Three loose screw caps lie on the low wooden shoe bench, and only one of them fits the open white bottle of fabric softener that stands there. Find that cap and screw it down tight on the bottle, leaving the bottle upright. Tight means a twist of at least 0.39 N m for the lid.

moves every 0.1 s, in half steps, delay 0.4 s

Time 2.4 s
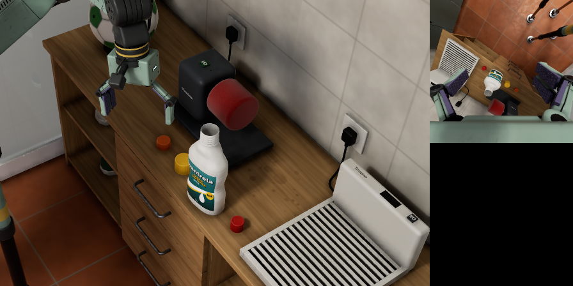C546 R474749511506599486406511533120e426721591

hold
R501504504500494500500
R503510511499486502495
R509522526498472506500e501522519
R513536541500454508492e500534529
R518550558499434510500e484526539
R520560573498416512491e469514547
R522566580498408512500
R525572585498404512492e469522547
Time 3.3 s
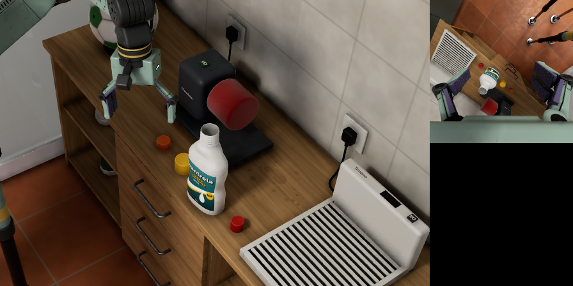C546 R476753516506599486401508514112e426725595

R525572585498404512500e478538544
R525570583498404512492e476530539
R523570582501404511500e472514531
R523570582501404511491
R525572585502402509500
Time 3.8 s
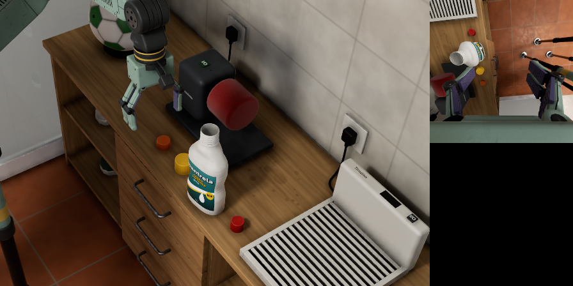C546 R481771537505599489424497435098e418731607

R525570583500404508491
R523568582500404506500
R523570584502402507493
R524570574502404507500
R522576565502402507497
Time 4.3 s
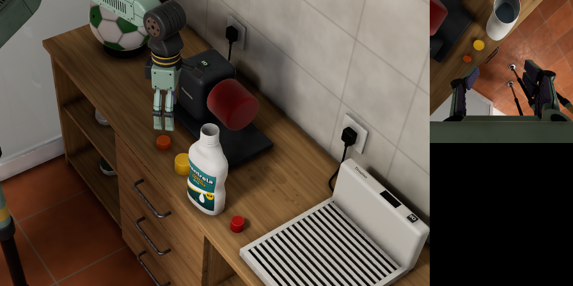C546 R488790559503600493503493400083e411734614

R518578549503402505500
R519582535503400503500
R516588517503400503500
R514590502503404503500
R511586493503408503500
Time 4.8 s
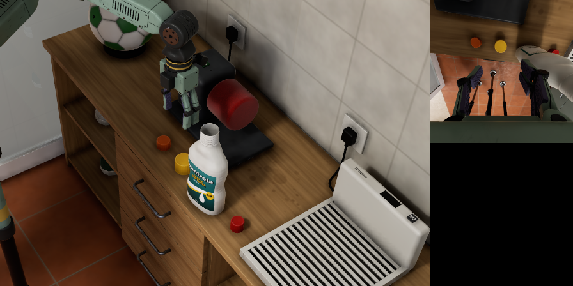C546 R493810578501600496581497441074e410737616

R508572488504422501500
R506554487502442499500
R505538491501460498500
R501518496500480500500
hold
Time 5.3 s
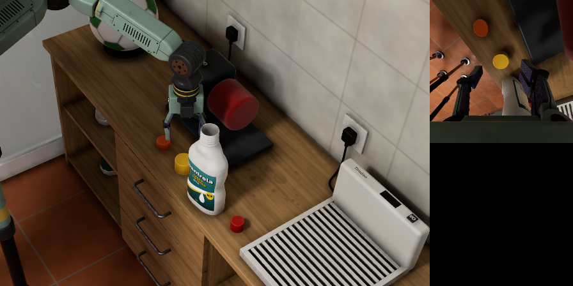C546 R497833579500600499598501522074e418744613

hold
R500502500500500500497
R501512498
R499524498500500500494
R495540494
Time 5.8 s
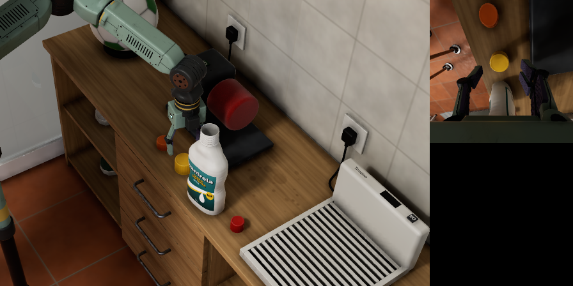C546 R497838577500600500592500540074e420745612

R495552494500500500497
R497550495
R499542498
R498530499501500498500
R498524501501500498460
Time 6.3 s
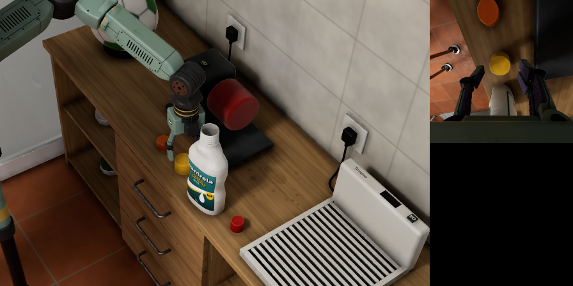C546 R496846577500600500592500540065e421750612

R500514500500500500460
R502506501500500500460
R500502500500500500460
R500500500500500500460
R500500500500500500490
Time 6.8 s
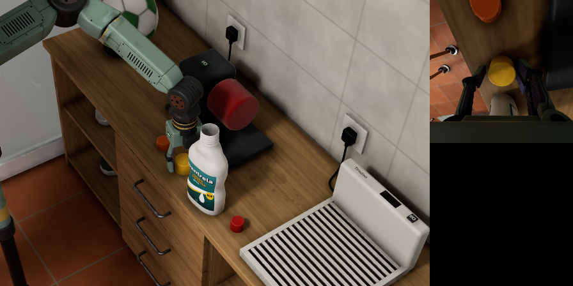C546 R496854576500600500592500540055e422754611

R500500500500500500490
R500500500500500500490
hold
hold
R500490500
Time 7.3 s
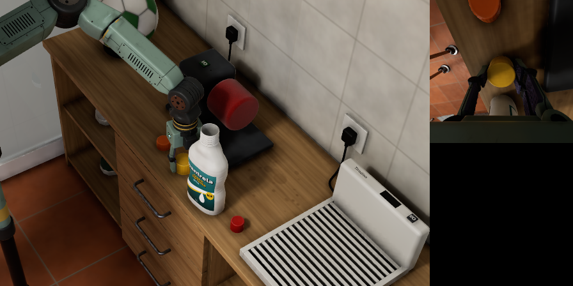C546 R496854576500600500592500540048e422754611

R500476500
R501452498500498500500
R501432496500494500500
R504412493500492500500
R505398489500494500500
R508394486499494502500
R509394484499492502500
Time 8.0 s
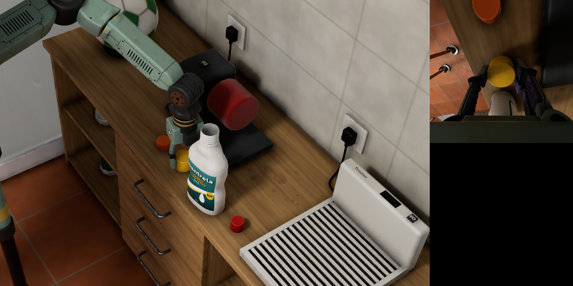C546 R496847576500600500591500541048e421749612

R510396482499492502500
R510396480500492500500e497470489
R510394480500492500500e498482491
R510394480500492500500e505490491
R513394477499492502500e512488483
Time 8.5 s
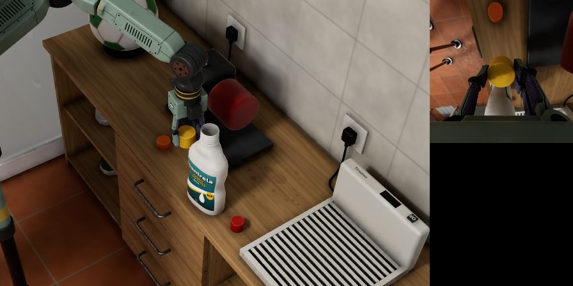C546 R498820573500600500588500547048e418734609

R518400468499490502500e520478468
R528414450500490500500e531472451
R534430435502490501500e541476439
R537454432502490501500
R536474436500490500500
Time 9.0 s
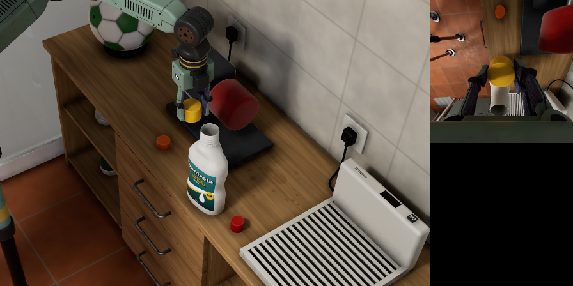C546 R501791567500600499584500554048e420729605

R525490453
R515496471501496498500
R508498488
hold
hold
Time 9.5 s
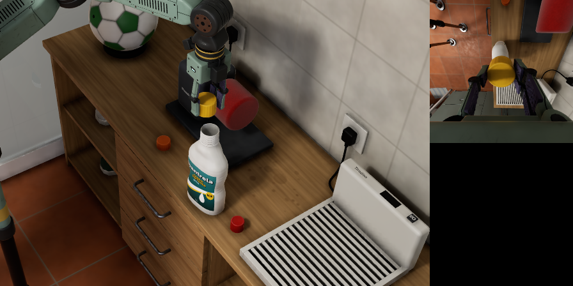C546 R510777551499600500579501561048e430726590

hold
R500508500
R501518498
R500530500
R500538500
R500536500
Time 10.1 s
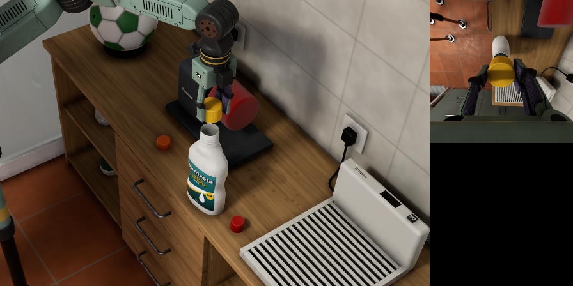C546 R511777548500600500578500562048e431726589

R500532500
R500524500
R500522500
R500518500
R500516500
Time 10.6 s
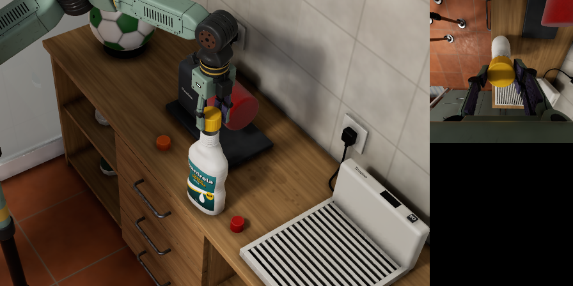C546 R512785548500600500579500562048e432729590

hold
hold
hold
R500506500
R500514500
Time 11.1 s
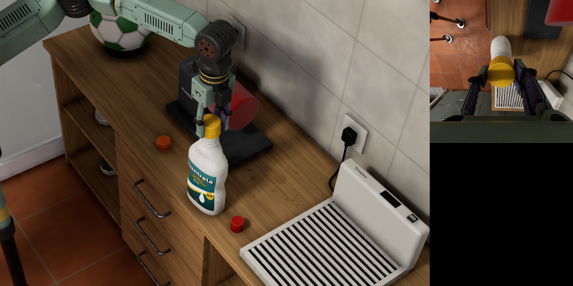C546 R511791548500600500578500562048e432731591

R500520500
R500522500
R500524500
R500520500500504500500
R500512500498528499500
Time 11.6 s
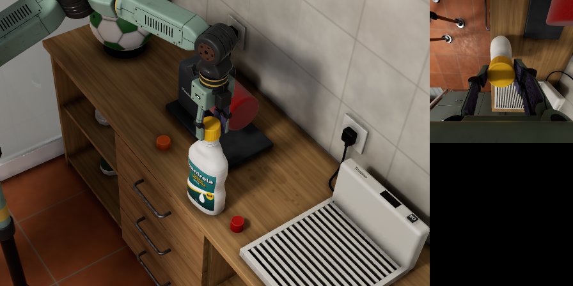C546 R512793548500600500578500562048e432732592

R500512500500556500500
R500512500500584500500
R500512500500602500500
R500512500500610500500
R500512500500610500500
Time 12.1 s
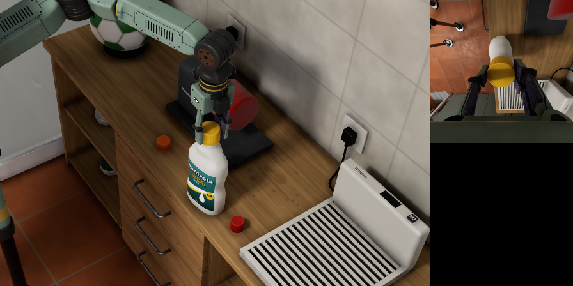C546 R511796548500600500589500545048e433734592

R499514502500614500500
R499514502500612500500
R499516502500612500500
R499518502500610500500
R501520502500610500500
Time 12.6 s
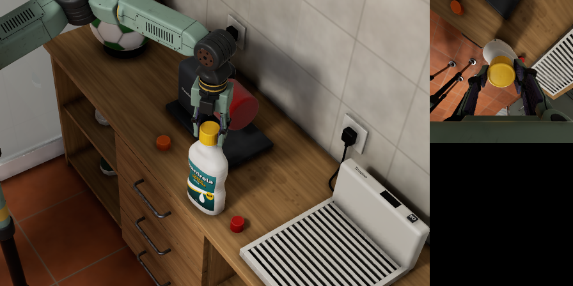C546 R511796548500600500588500452048e434739594

R501520502500612500500
R501522502500612500500
R502524501500610500500
R502526501500610500500
R502528501500612500500
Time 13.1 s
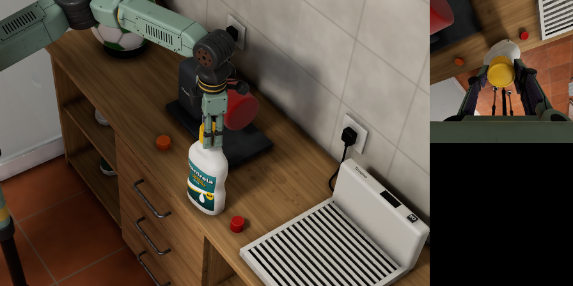C546 R511796548500600500505500400048e434742595

R502530501499612502500
R502532501499610502500
R502532501500612500500
R502534501500610500500
R502534499501612502500
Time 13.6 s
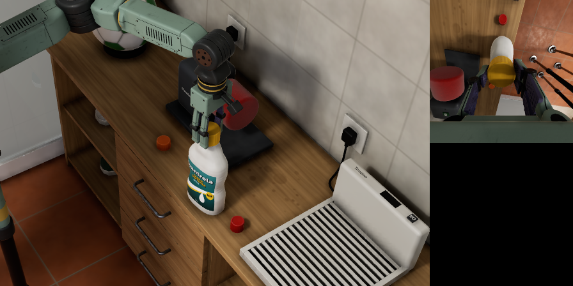C546 R511796549500600500418500442048e435746595

R502536499501608502500
R502534499499592502500
R502534499499576502500
R502534499499556502500
R501534498500542500500
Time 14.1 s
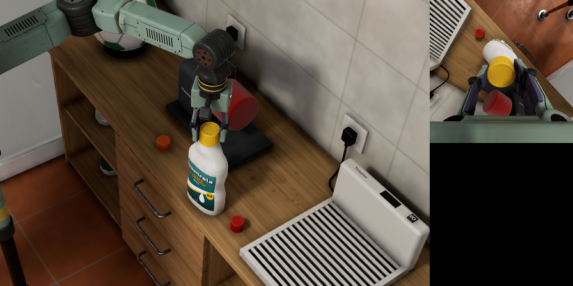C546 R511797549501600500407501538048e435748596

R498532499501530502500
R499532502501520502500
R499530504501514502500
R499530504502512501500
hold
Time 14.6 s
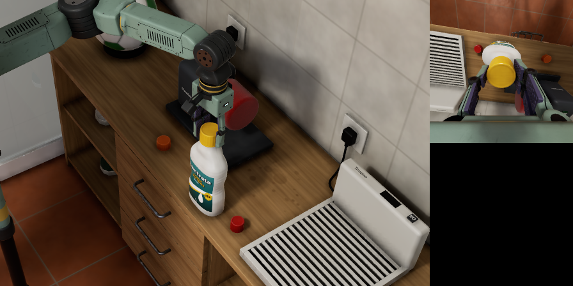C546 R512797548501600499434501575048e435749595

hold
R499516502
R500504500501500502512
R500500500
hold
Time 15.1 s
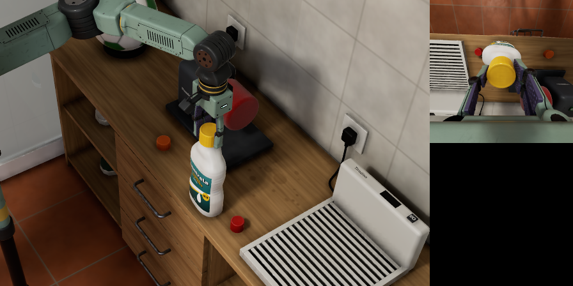C546 R512797548501600499439501579047e435749595

hold
hold
hold
hold
R500492500
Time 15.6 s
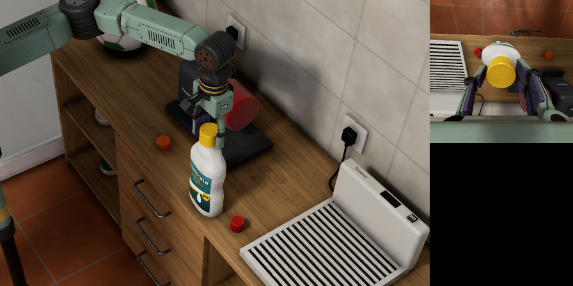C546 R512797548500600500439500579060e436749595

R500482500
R501468498
R500460500
R500464500
R500476500
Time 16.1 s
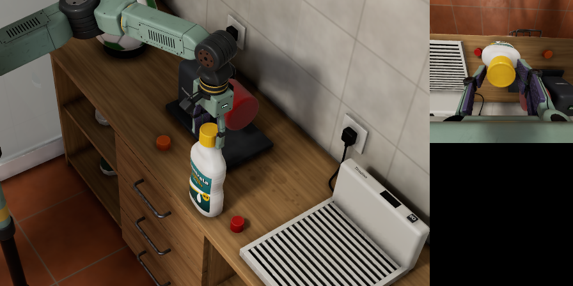C546 R512795548500600500439500579060e436748595

R500488500
hold
hold
R500502500500500500473
hold
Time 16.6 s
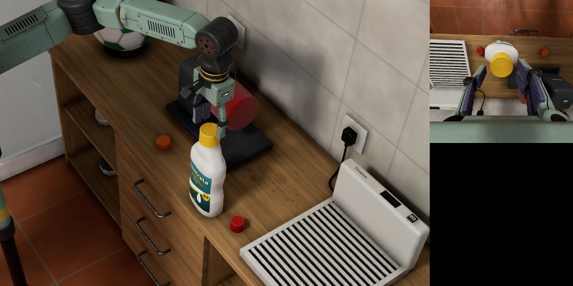C546 R512787548500600500439500579060e436744593

hold
hold
hold
hold
R500504500
R500512500
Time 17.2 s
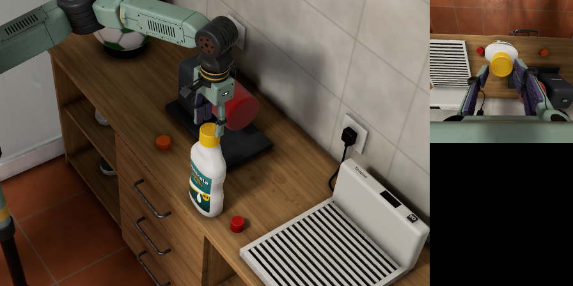C546 R512788548500600500439500580041e436744593

R500518500
R500520500
R500526500500502500500
R500534500
R500538500499508502500
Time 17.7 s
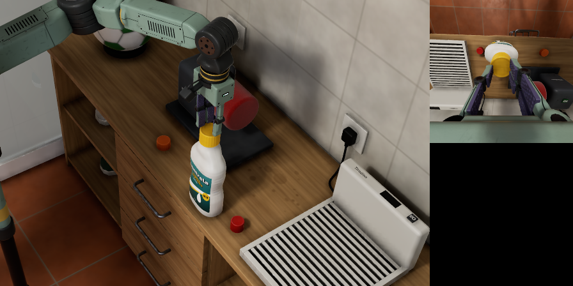C546 R512789548500600500439500579033e436745593

R502542501499514502500
R501544502499516502500
R501544502499518502500
R501544502499518502500
R502544501499516502500
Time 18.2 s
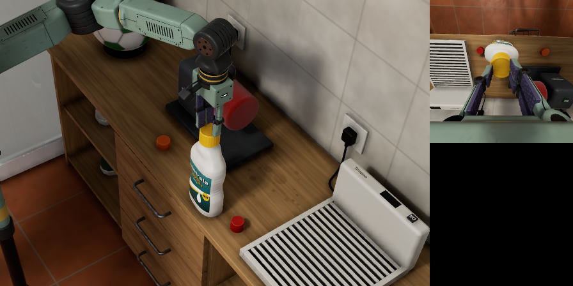C546 R511789548501600500442500581033e436745594

R501544502499512502500
hold
hold
R502522501499502502500
R500504500499500502500
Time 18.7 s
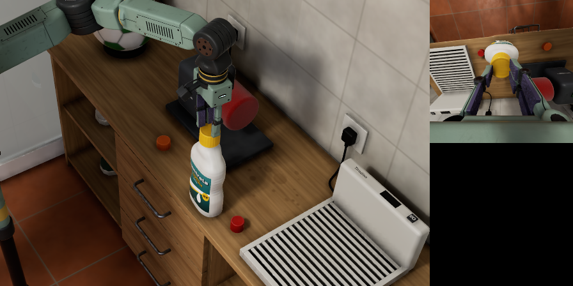C546 R511789548501600500451500587033e435745594

R500496500
R500488500500500500507
R500482500
R498476499501502498528
R492466500500502492500e490490512
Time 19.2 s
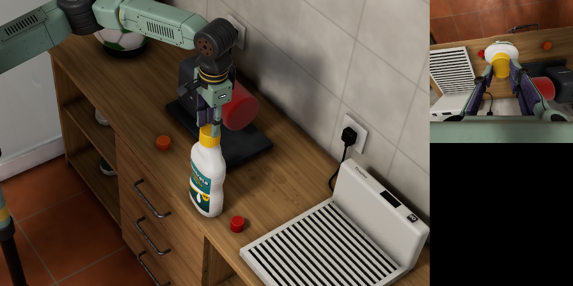C546 R511789548500600500452500588032e435745594

R485456500499500483531
R481460501499500475500
R477470501501500469524
R473480500500500466500
R471486500500500466516
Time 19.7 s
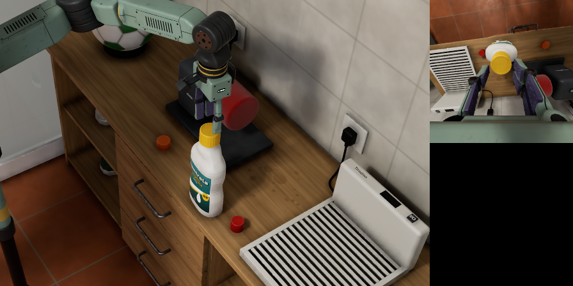C546 R510782548504600500452502588056e433742596

R473488500500500466500
R473488498500500466517
R473488500500500466500
R471488500500500466515
R471488500500500466500
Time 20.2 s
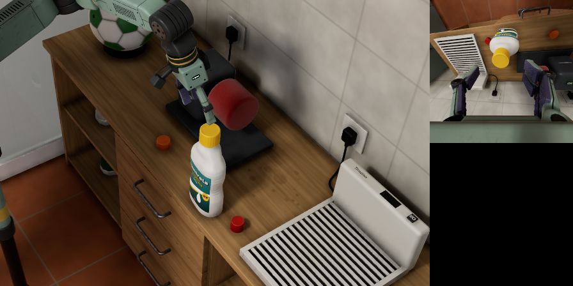C546 R504775547533594501455515588091e420740610

R473486500500500466512
R477488499500500473500
R484492499499500481500
R492496500501500490500
hold
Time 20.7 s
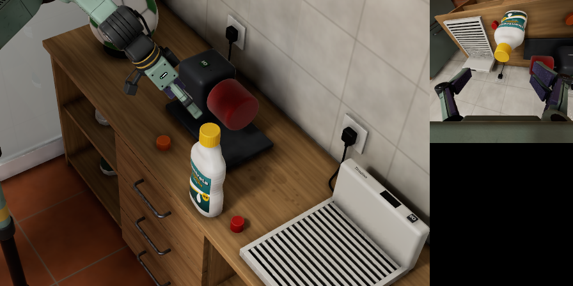C546 R496772547561579501462528588115e406741620

hold
hold
hold
hold
hold
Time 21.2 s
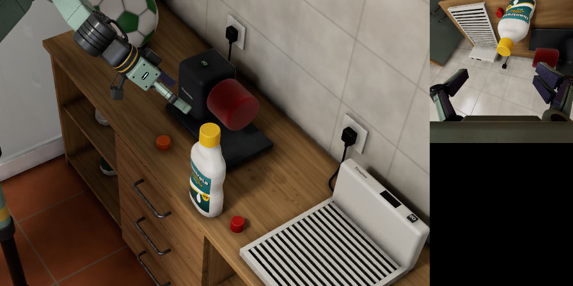C546 R493770547571571502465532588120e403741622

hold
hold
hold
hold
hold
